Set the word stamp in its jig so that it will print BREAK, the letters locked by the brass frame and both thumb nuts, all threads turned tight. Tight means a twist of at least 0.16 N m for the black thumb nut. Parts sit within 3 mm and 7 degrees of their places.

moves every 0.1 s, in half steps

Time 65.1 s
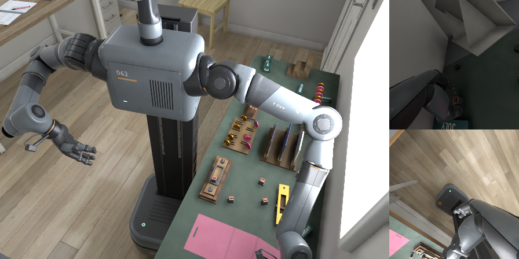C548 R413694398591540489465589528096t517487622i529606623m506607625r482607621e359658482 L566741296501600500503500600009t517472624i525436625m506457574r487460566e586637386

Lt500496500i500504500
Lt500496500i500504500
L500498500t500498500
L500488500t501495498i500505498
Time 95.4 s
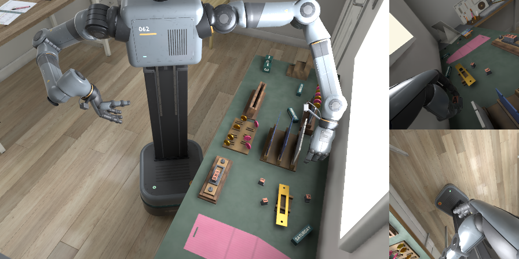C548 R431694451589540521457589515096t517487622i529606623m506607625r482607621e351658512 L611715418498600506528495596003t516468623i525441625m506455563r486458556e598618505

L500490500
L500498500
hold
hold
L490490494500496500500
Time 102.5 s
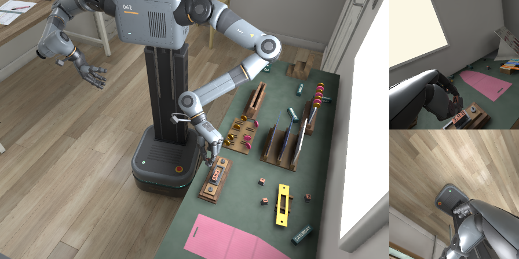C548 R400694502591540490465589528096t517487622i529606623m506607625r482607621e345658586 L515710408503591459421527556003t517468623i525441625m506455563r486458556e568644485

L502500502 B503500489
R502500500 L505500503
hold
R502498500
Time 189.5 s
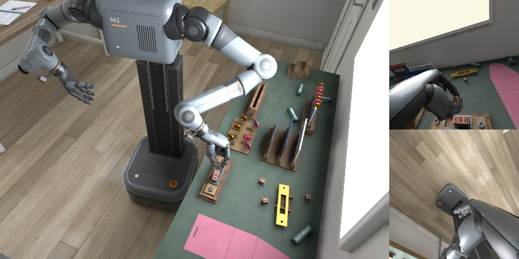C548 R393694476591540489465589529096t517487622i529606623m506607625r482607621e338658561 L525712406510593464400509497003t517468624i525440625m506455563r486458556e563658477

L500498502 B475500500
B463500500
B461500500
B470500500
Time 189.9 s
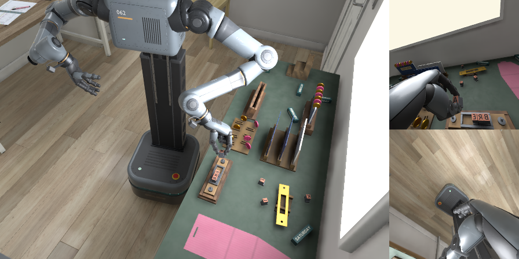C548 R397693493591540489464589528096t517487622i529606623m506607625r482607621e341658574 L529711423510593464400509496003t517468624i525440625m506455563r486458556e566658490

B485500500
hold
hold
Lt503484495
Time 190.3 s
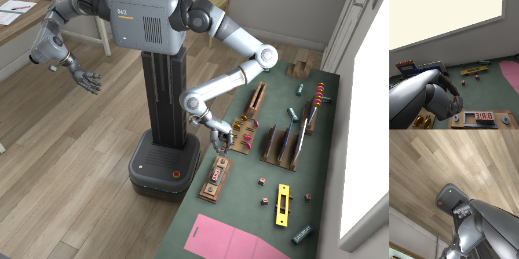C548 R397694492591540489465589529096t517487622i529606623m506607625r482607621e342658578 L529712422510593464401509497003t517468624i525440625m506455563r486458556e567658494

hold
hold
hold
hold
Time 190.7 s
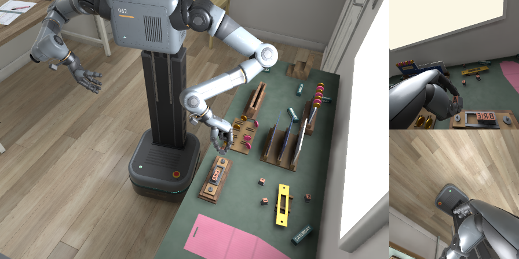C548 R397694493591540489465589528096t517487622i529606623m506607625r482607621e342658578 L529712423510593464400509497003t516468623i525440625m506455563r486458556e567658494

L501500506502500500500
L504498519504500499500
L506498527
L506502525
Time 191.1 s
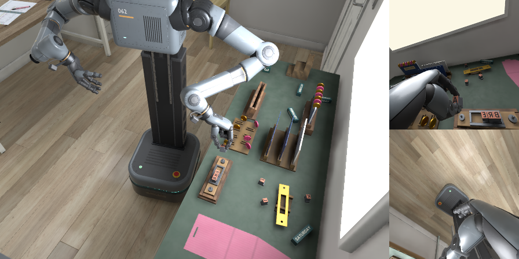C548 R397694493591540489465589528096t517487622i529606623m506607625r482607621e342658578 L530712428510593466401510497003t516468623i525440625m506455563r486458556e568657496

L503502514
hold
hold
hold
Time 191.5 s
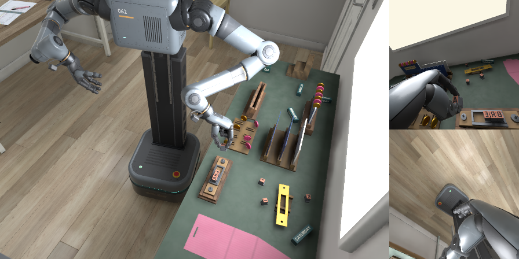C548 R397694493591540489465589529096t517487622i529606623m506607625r482607621e342658578 L530712428510593466401510497003t516468623i525440625m506455563r486458556e569657497

B501500500
B510500500
B525500500
B537500500
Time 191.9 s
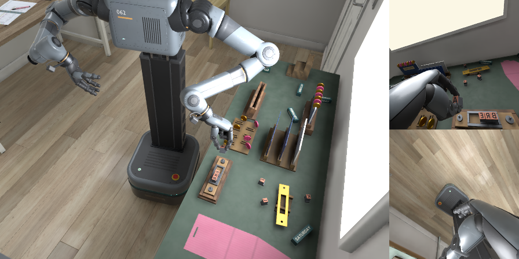C548 R396693488591540489464589528096t517487622i529606623m506607625r482607621e341658573 L529711423510593465401509497003t516468623i525440625m506455563r486458556e568657492

B539500500
B530500500
B515500500
hold
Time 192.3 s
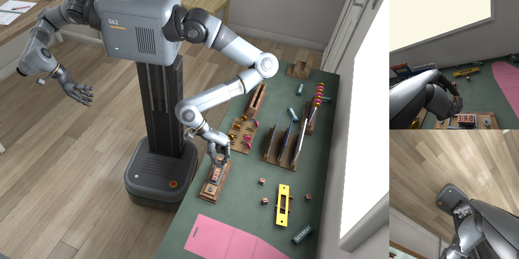C548 R392694474591540490465589529096t517487622i529606623m506607625r482607621e338658560 L526713410510594466401510497003t516468623i525440625m506455563r486458556e565657480

L504494516
hold
hold
hold
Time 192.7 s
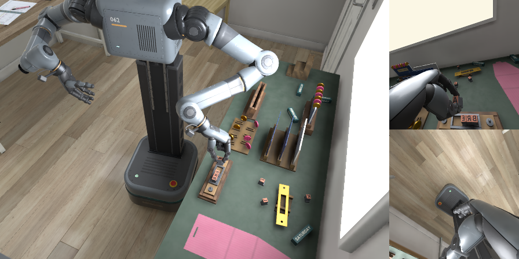C548 R393694476591540489465589529096t517487622i529606623m506607625r482607621e338658561 L526712411510593466401510497003t516468623i525440625m506455563r486458556e565657480

hold
hold
L499496494
L496496481
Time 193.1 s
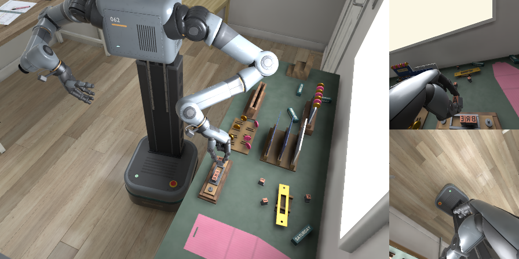C548 R393693476591540489465589528096t517487622i529606623m506607625r482607621e338658560 L526712410510593465401510497003t516468623i525440625m506455563r486458556e565657480

L494500473498500500500
L495504477496500501500
L497502488
L500500498
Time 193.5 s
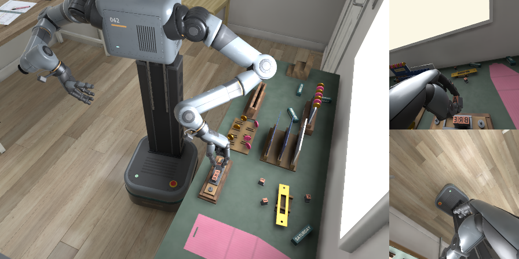C548 R393694476591540489465589529096t517487622i529606623m506607625r482607621e338658561 L525712406510593464400509496003t516468623i525440625m506455563r486458556e563659477

hold
hold
B499500500
B490500500
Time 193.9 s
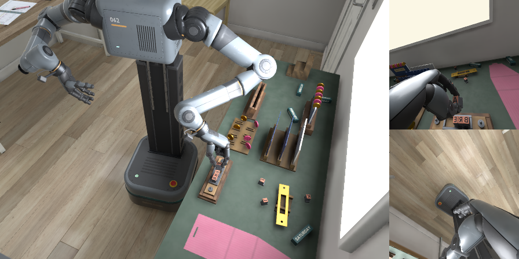C548 R393694476591540489465589529096t517487622i529606623m506607625r482607621e338658561 L525712406510593464400509497003t516468623i525440625m506455563r486458556e563659478

B475500500
B463500500
B461500500
B470500500
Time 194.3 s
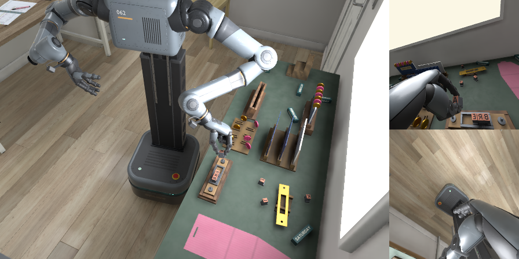C548 R397693493591540489464589528096t517487622i529606623m506607625r482607621e341658574 L529712423510593463400509496003t516468623i525440625m506455563r486458556e566659491

B486500500
hold
L496506484
hold
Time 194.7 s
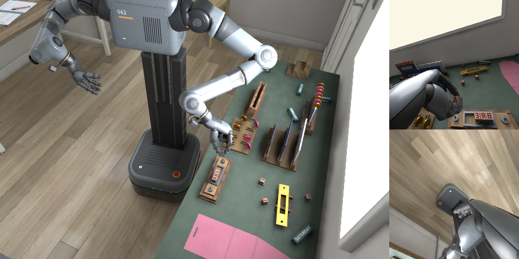C548 R396694492591540489465589529096t517487622i529606623m506607625r482607621e342658578 L528713422510593464400509497003t516468623i525440625m506455563r486458556e567659494

hold
hold
hold
hold
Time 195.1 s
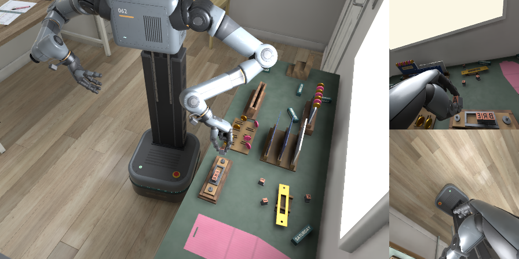C548 R397694493591540489465589528096t517487622i529606623m506607625r482607621e342658577 L529712423510593464400509497003t516468623i525440625m506455563r486458556e567659494

L501500506502500500500
L504498519504500499500
L506498527
L506502525
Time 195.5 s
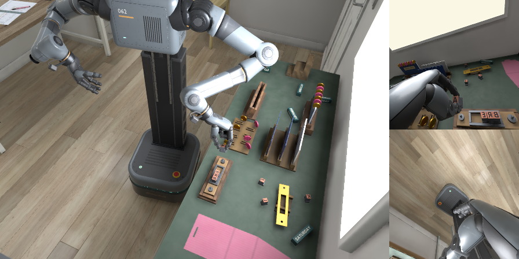C548 R397694493591540489465589528096t517487622i529606623m506607625r482607621e342658577 L529712427510593465401510497003t516468623i525440625m506455563r486458556e568658496

L503504514
hold
L500500500
hold
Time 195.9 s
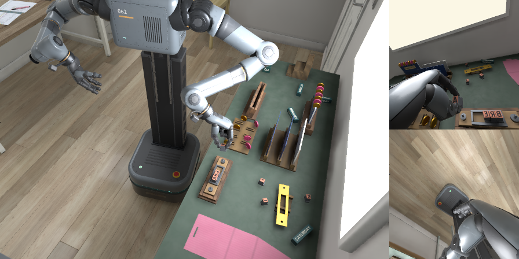C548 R397694493591540489465589529096t517487622i529606623m506607625r482607621e342658577 L530712428510593465401510497003t516468623i525440625m506455563r486458556e569657498

hold
hold
B504500500
B517500500
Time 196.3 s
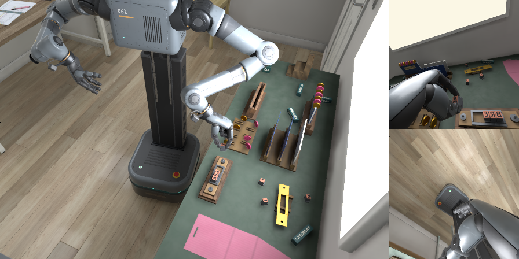C548 R397693492591540489464589528096t517487622i529606623m506607625r482607621e342658577 L530712428510593465401510497003t516468623i525440625m506455563r486458556e569657497

B532500500
B539500500
B536500500
B523500500
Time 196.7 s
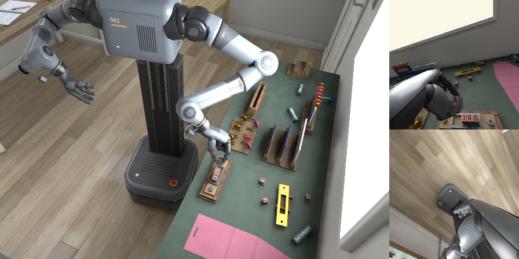C548 R393694475591540489465589529096t517487622i529606623m506607625r482607621e339658562 L526713410510594466401510497003t516468623i525440625m506455563r486458556e565657483

hold
hold
hold
hold
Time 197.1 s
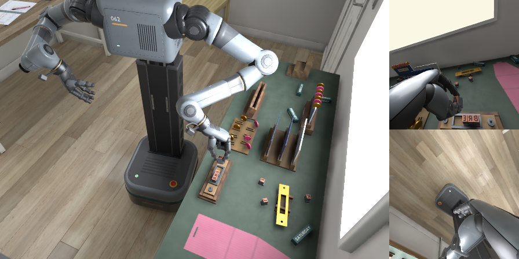C548 R393693477591540489464589528096t517487622i529606623m506607625r482607621e338658560 L526712413510593465401509497003t516468623i525440625m506455563r486458556e565657481

hold
hold
hold
hold
